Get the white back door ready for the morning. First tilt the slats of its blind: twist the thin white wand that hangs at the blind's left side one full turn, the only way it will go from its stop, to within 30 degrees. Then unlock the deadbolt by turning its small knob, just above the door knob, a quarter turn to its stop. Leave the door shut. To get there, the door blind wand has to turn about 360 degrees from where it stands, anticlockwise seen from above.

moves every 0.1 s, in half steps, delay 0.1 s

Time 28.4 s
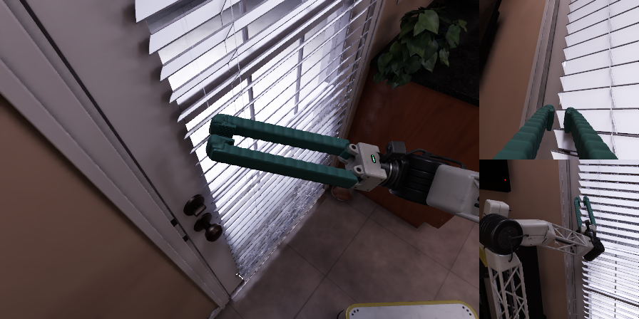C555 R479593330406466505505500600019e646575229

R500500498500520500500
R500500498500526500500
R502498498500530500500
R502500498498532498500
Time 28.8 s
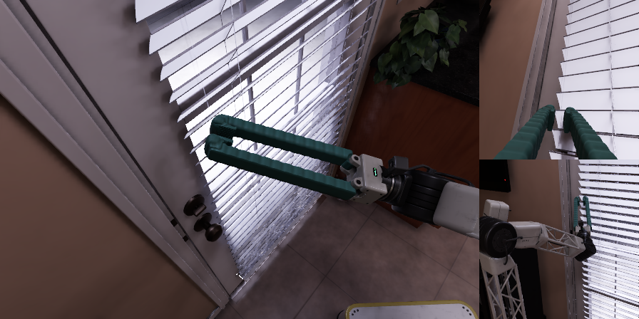C555 R479593330408465519520499598018e654575222

R502500500498530498503
R500500500498528498500
R500500500500526498500
R500500498500524498500
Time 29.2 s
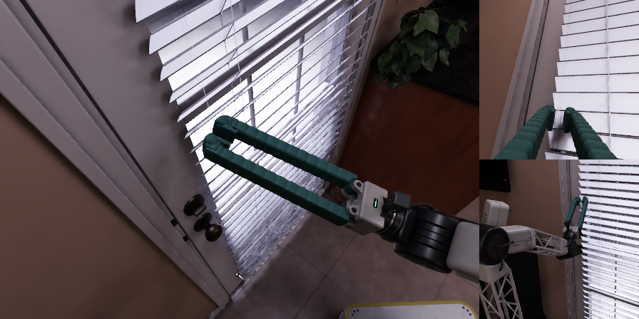C555 R479593330415465539541500591020e664577219

R500500500500522500500
R500500500500524500500
R500498500500524500500
R500498500500524500500
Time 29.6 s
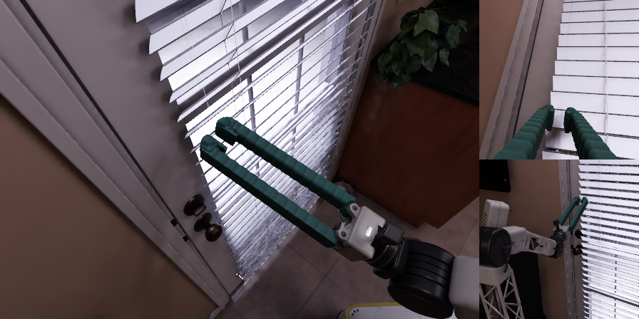C555 R479593330423465553557500582021e666577224

R500500502500524500500
R500502502500526500500
R500502502500526500500
R500500500500524500500
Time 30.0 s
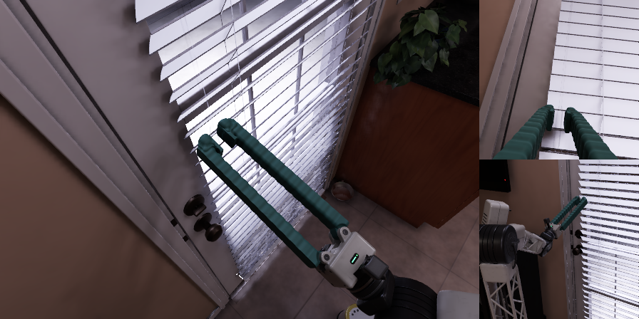C555 R479593330434466567571500570021e661576230

R502500500500518500500
hold
hold
hold
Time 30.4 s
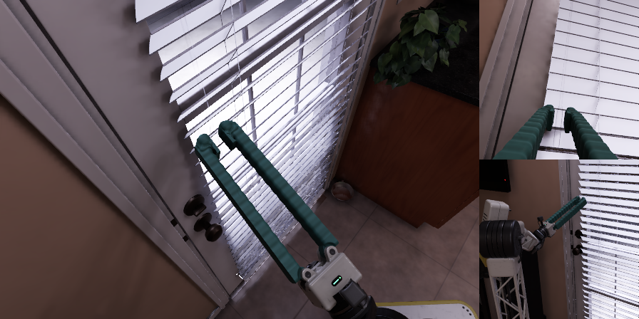C555 R480593330441467574578500562021e657575232

R500500500502500500486
R500500500
hold
hold
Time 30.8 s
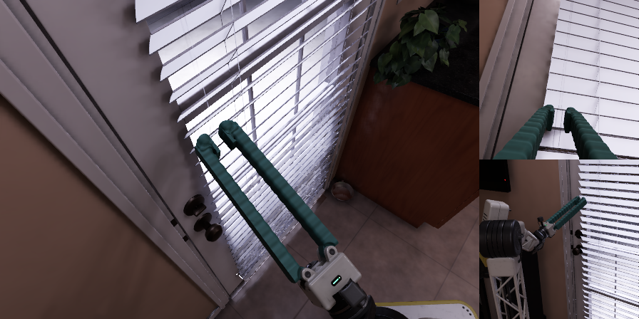C555 R479593330441466573578500562016e656575232

hold
hold
hold
hold
R500500500498496502500
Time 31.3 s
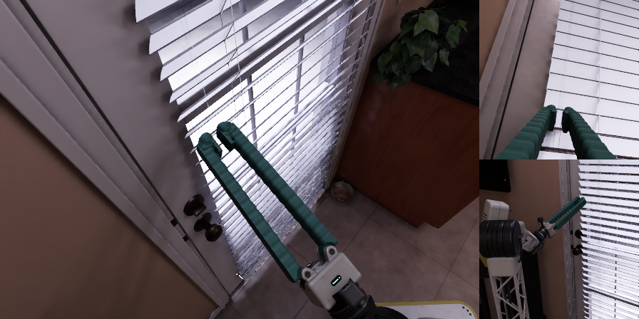C555 R479593330441466573578499562012e656575232

R500500500498486502500
R500498500498478502500
R502498500498478500500
R504498502496480500500
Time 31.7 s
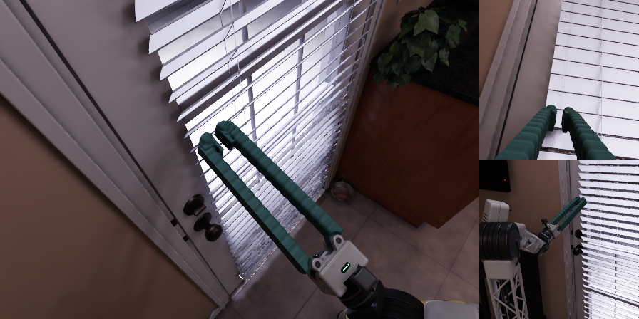C555 R479593330431465564568499573011e664576227

R502498498496480502500
R502496500498480500500
R502496500498484500500
R502496500498484500500
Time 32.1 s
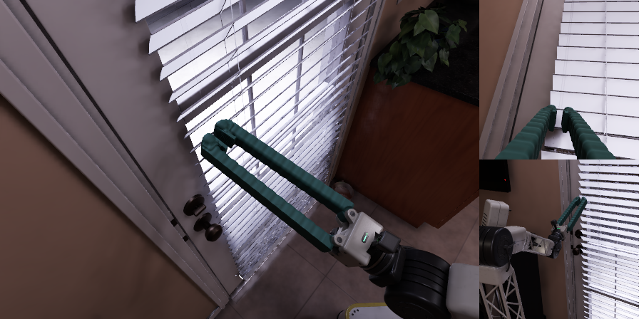C555 R479593330420465549553499585011e666577221

R502496500498482502500
R502496500498482502500
R500496502498482502500
R500496502498482502500
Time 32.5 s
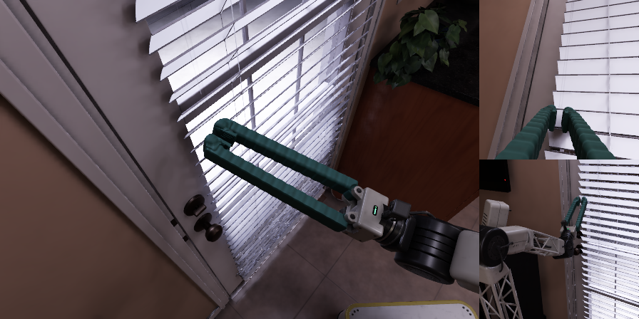C555 R479593330413466534537499593011e661576218

R500496502498478502500
R500496502498476502500
R500496502498478502500
R500496500498480502500
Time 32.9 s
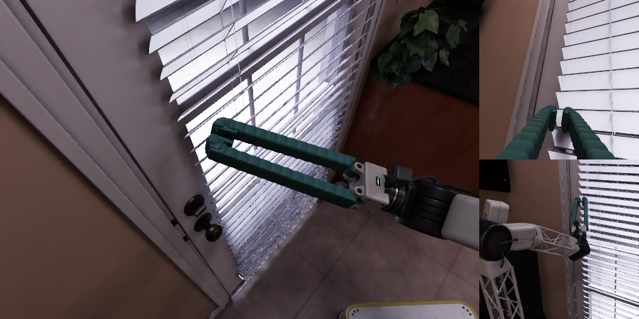C555 R480593330407467515517499599011e651575224

R500498500498484502500
hold
R500498500498500504500
hold
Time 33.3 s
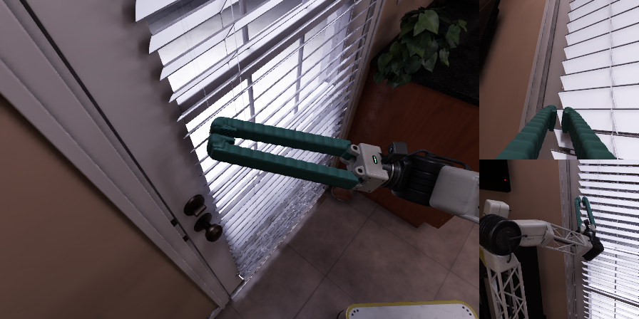C555 R480594330406466507507500600011e647575228

R500498500500498500500
hold
hold
R500498500500502500510
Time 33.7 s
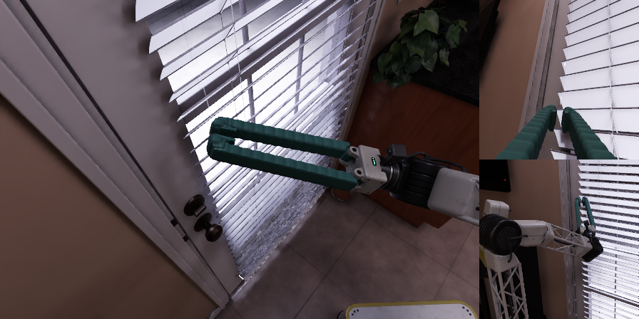C555 R480594330406466506506500600011e646575229

R500498500500500500507
hold
hold
hold
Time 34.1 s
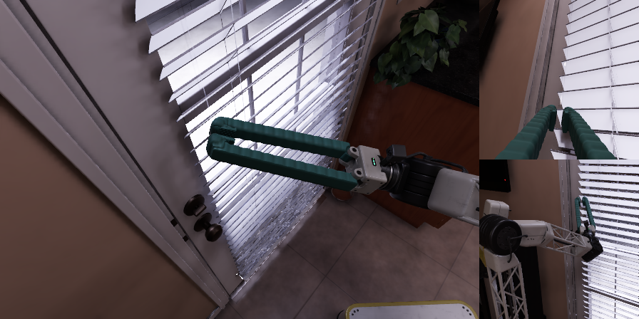C555 R480593330406466506507500600013e646575229

R500500500
R500500500500502500500
R500500500500510500500
R500498500500520500500
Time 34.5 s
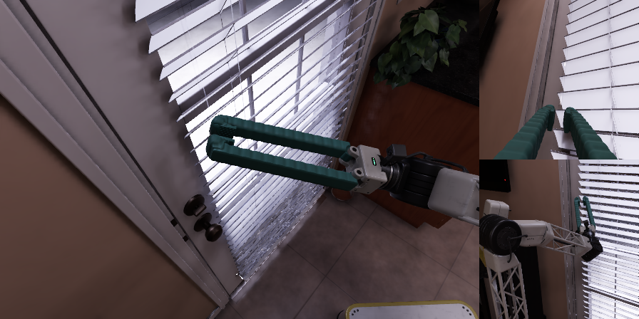C555 R479593330406466508508500600018e647575228

R502498500500528500500
R502500498500530498503
R500500498498530498500
R500500498498528498500
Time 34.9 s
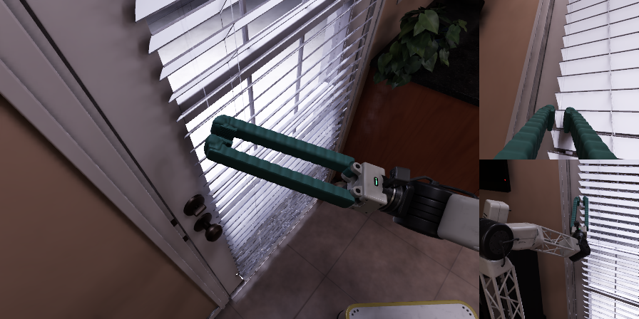C555 R479593330410465525527500596018e658576220

R500500500500528498500
R502500500500526498500
R500502500500524500500
R500500500500524500500
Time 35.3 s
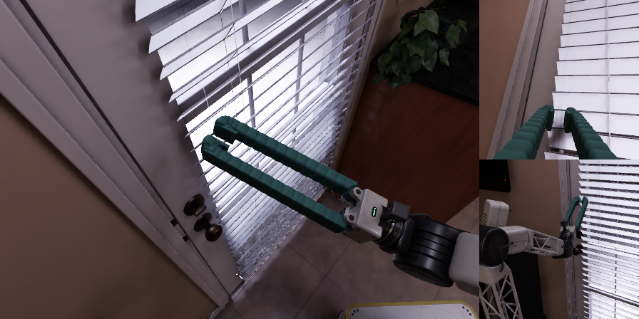C555 R480593330417465543546500589021e665577220

R500500500500524500500
R502498500500524500500
R500498502500524500500
R500498502500526500500
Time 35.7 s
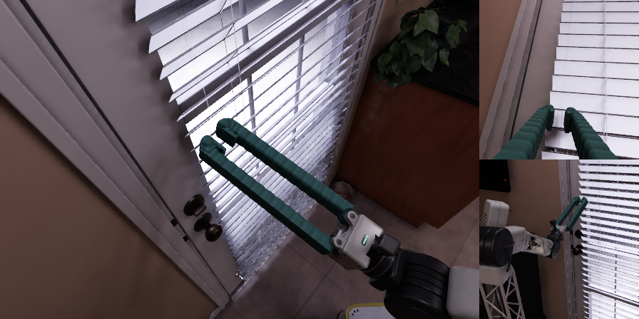C555 R479593330426465557561500579021e666576225

R500502500500526500500
R500504500500526500500
R502500502500524500500
R500500502500516500500
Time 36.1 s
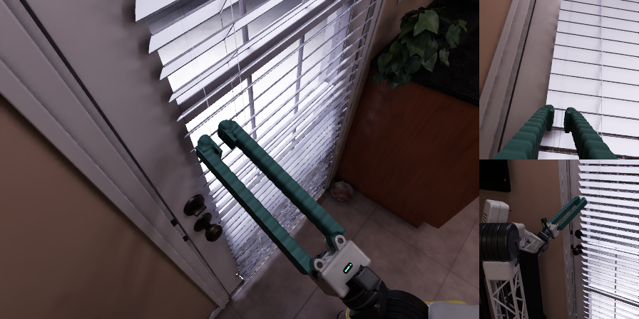C555 R479593330438466571575500566021e658575231

hold
hold
R500500500502500500486
hold
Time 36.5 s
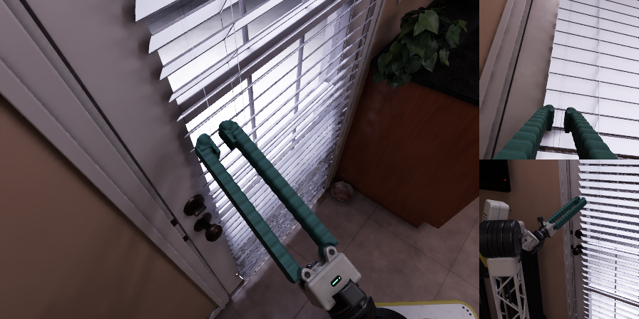C555 R479593330442466574578500562021e656575232

R500500500
hold
hold
hold
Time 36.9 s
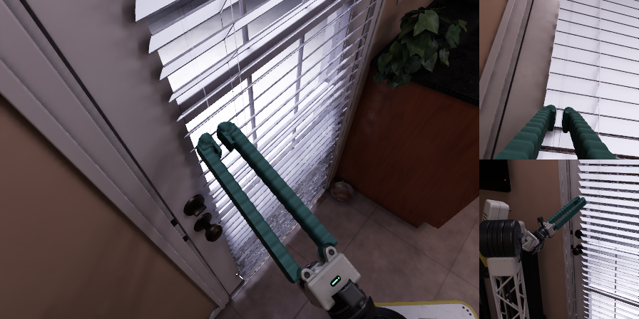C555 R479593330442466574578500562013e656575232

hold
R500500500500492502500
R500498500498484502500
R502498500498478500500
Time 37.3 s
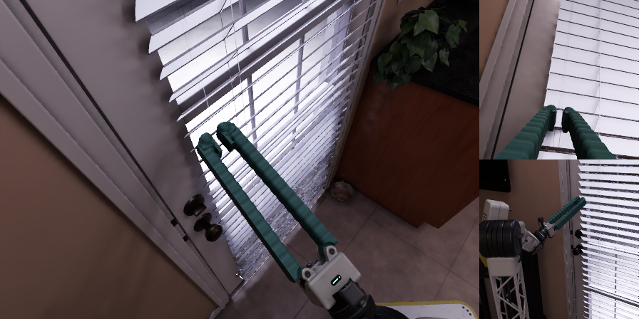C555 R479593330438464570575499566012e659575230

R504498500496478500500
R504498500496478502500
R504498500496480502500
R504496500498482500492
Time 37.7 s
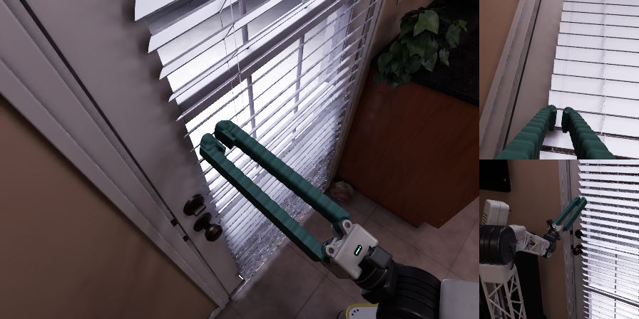C555 R479593330425465556560499580011e666576223

R502496500498482500500
R502496500498484500500
R502496500498484502500
R502496500498482502500
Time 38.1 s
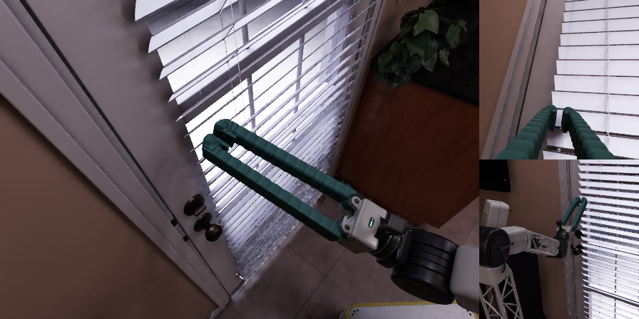C555 R479594330416466542545499589011e664577219

R500496502498480502500
R502496502498482502500
R500496502498480502500
R500496500498478502500
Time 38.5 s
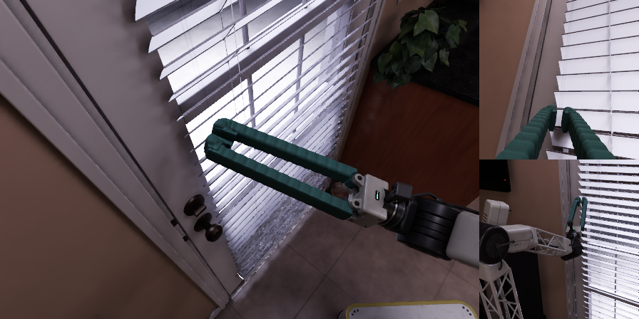C555 R479594330409466525527499596011e656576220

R500496500500478502500
R500496500500482502500
R500498500498488502500
hold
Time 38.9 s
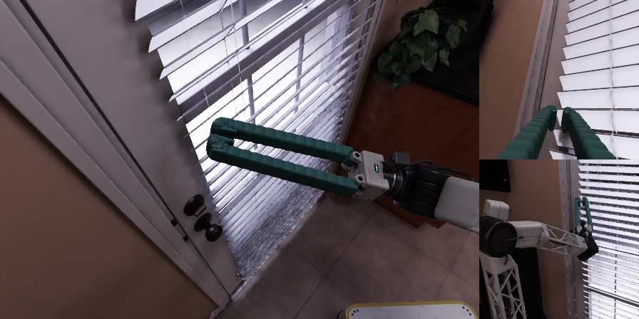C555 R480594330406467508509499600011e647575227

hold
hold
R500498500500498502510
R500498500500498502507
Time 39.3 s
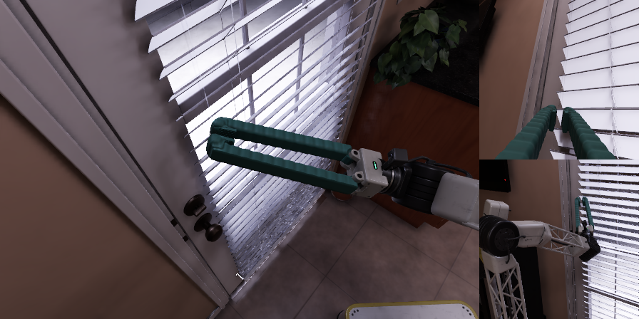C555 R480594330406466509509500600011e647575228

hold
hold
R500500502
hold
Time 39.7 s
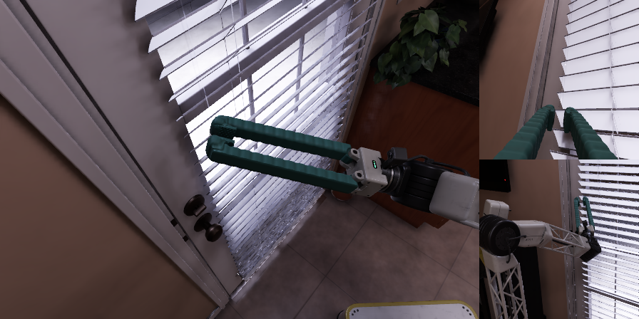C555 R479593330406466508509500600018e647575228

hold
R500500500500508500500
R500500500500516500500
R502498498500524500503
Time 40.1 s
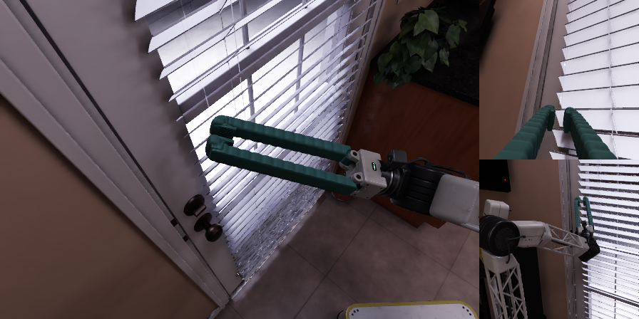C555 R479593330407465513514500599018e649575225

R500500498500530498500
R500498498500530498500
R502500498498528498500
R502502500498526498500
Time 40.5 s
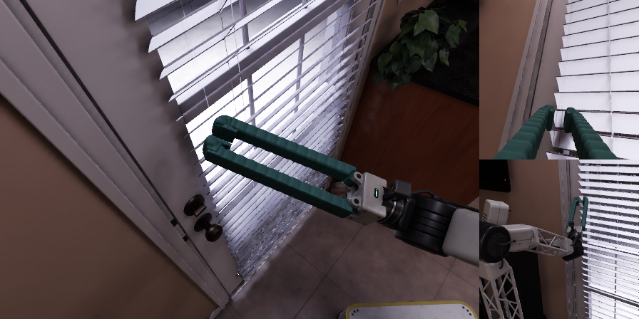C555 R479593330412465532534500594021e660576219

R502500498500526500500
R498502500500524500500
R500500500500524498500
R502498500500524498500
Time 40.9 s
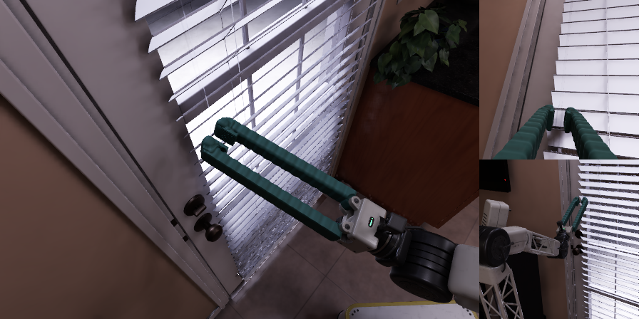C555 R479593330419465548551500586021e666577221

R500498500500524500500
R500500500500524500500
R500500500500526500500
R500500502500526500500
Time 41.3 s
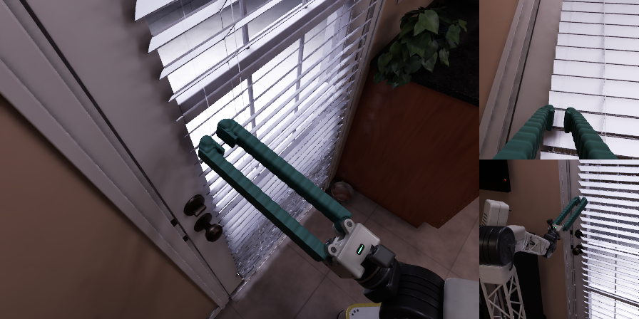C555 R480593330430466562566500575021e665576227

R498504502500526500500
R502500502500524502500
R502502502500516500500
R500500500502508500500
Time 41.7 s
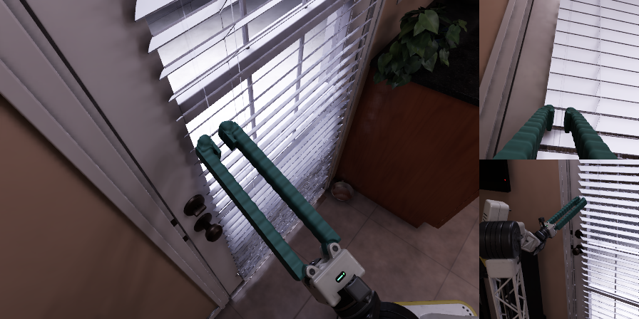C555 R479594330441467573578500563021e657575232

hold
R498500500500500502486
hold
hold
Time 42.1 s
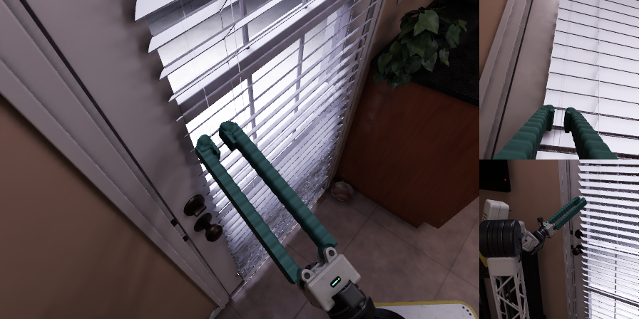C555 R479594330442466574578500562021e656575232

hold
hold
hold
hold
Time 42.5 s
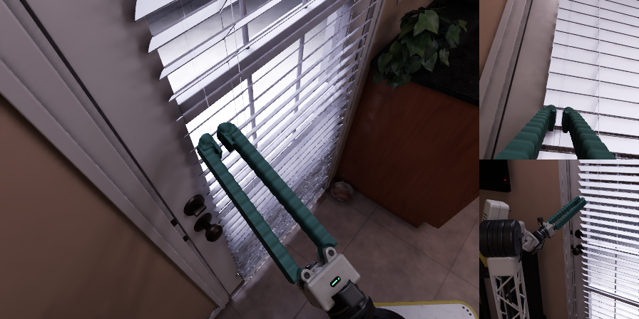C555 R479594330442466574578500562012e656575232

hold
hold
R500500500500494500500
R500498500500486500500
R502498500500478500500
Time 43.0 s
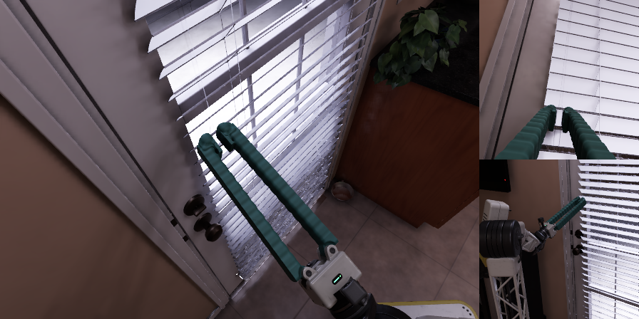C555 R479594330437465569574499567012e659575231

R504498500498478500500
R504496500496480502500
R502496500496482502500
R502496500496480502500
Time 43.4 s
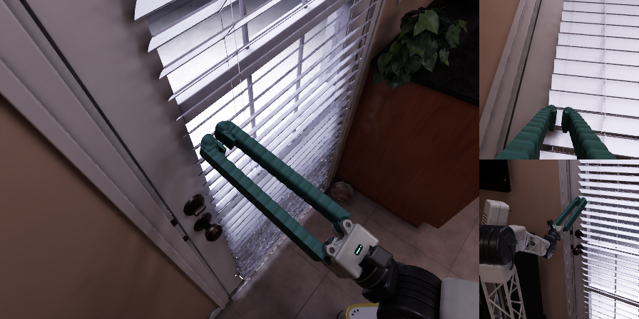C555 R479594330425465556560499580011e666576224

R502496500498480500500
R502496500498484500500
R502496500498486502500
R502496500498482502500
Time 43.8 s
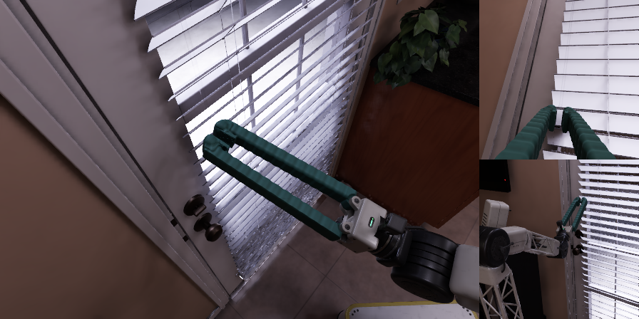C555 R479594330416466542545499589011e664577219

R502496500498478502500
R502496502498482502500
R502496502498482502500
R500496500498476502500
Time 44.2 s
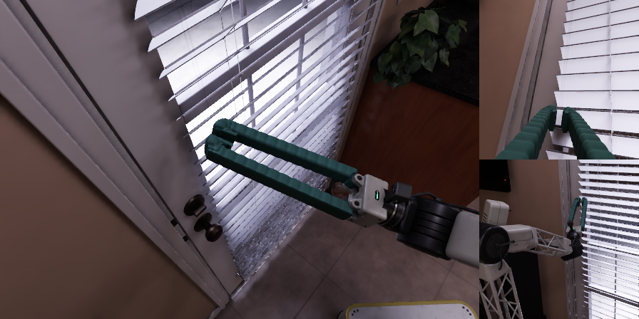C555 R479594330409466525527499596011e657576220

R500496500498476502500
R500496500498482504500
R500496500498490504500
hold
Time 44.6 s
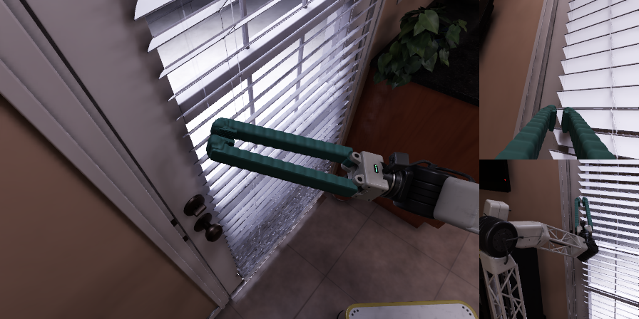C555 R480594330406466509510499599011e648575227

hold
hold
R500496500498498500510
R500496500500498500507
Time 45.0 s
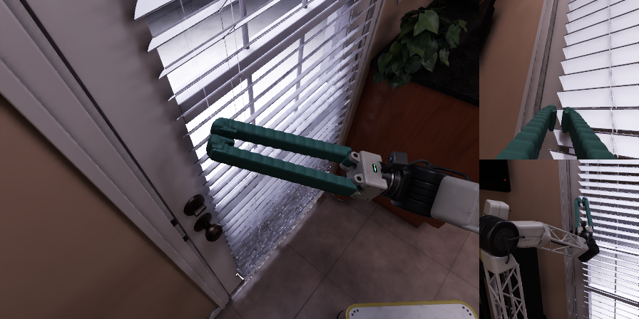C555 R480594330407466510510500599011e648575227

hold
R500498500
hold
hold
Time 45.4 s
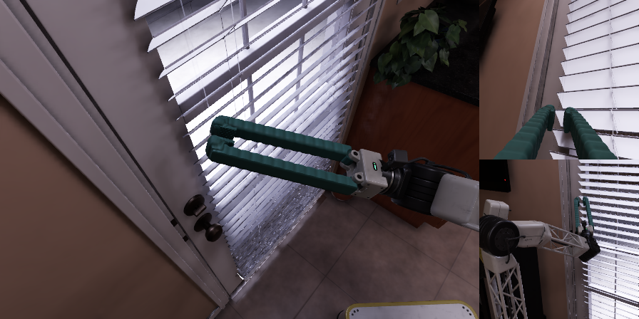C555 R480594330407466509510500599018e648575227

R500500500498506500500
R500500500498514500500
R500498498500522500503
R500500500500526500500
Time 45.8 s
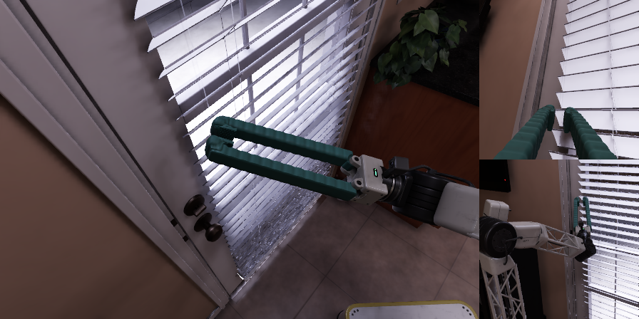C555 R479593330408465518519500598018e652575223

R502500500500528498500
R502500500500528498500
R500500500500528498500
R500500498498526498500
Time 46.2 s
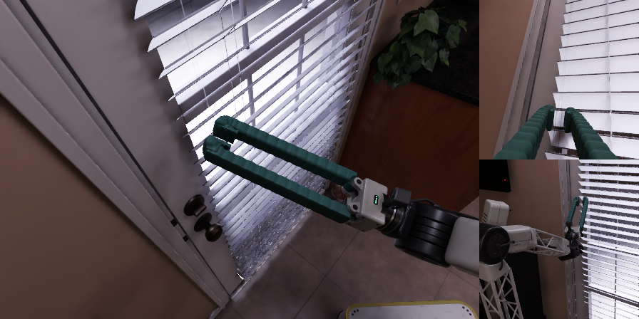C555 R479593330414465536539500592021e662576219

R500500498498524500500
R500498500500524500500
R500498502500524500500
R502498500500524500500
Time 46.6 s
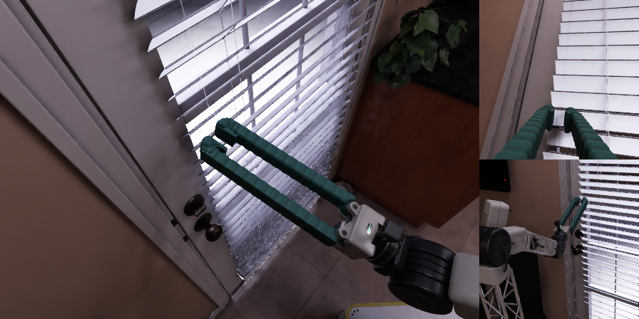C555 R479593330422465552555500583021e666577222

R500500500500524498500
R500500502500524500500
R500500502500526500500
R500502502500526500500
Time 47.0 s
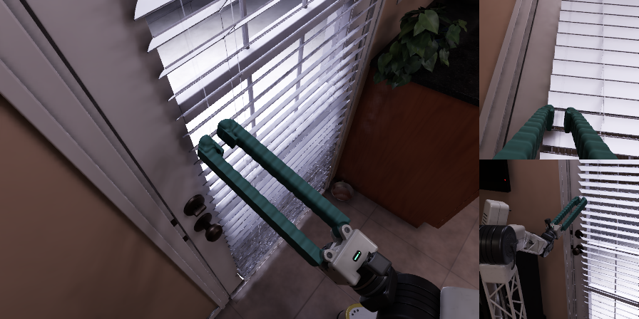C555 R479594330432466566570500572021e663576228

R500500500502524500500
R502500500502518500500
hold
hold
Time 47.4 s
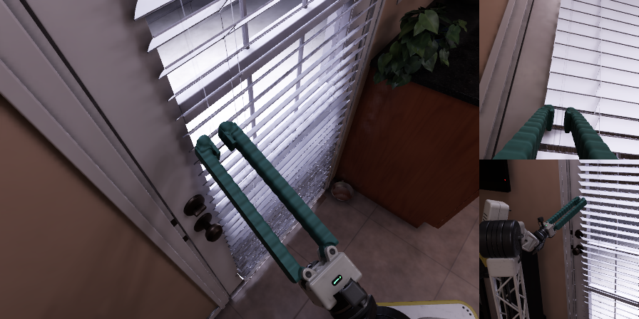C555 R480594330441466574578500562021e657575232

hold
R500500500500500502486
hold
R500500500500500500500
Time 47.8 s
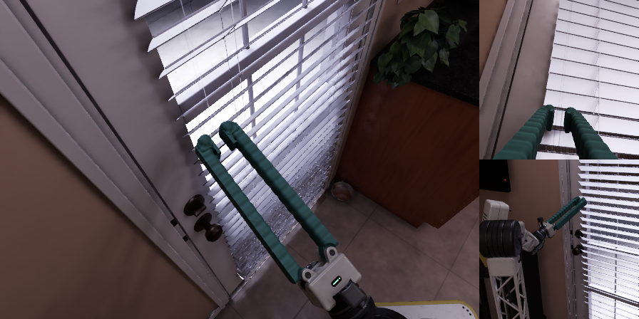C555 R480594330442466574578500562021e656575232

hold
hold
hold
hold
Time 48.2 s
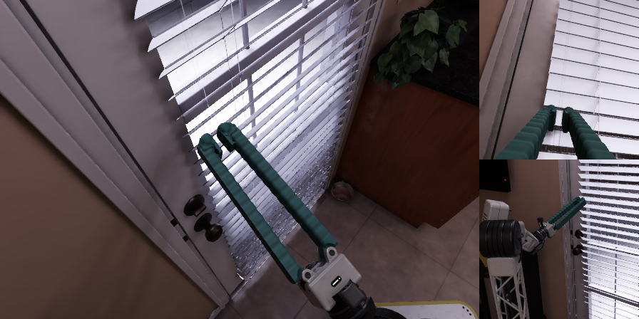C555 R480594330441466574578500562012e656575232

hold
R500498502500496500500
R500498502500490500500
R500498500500484500500
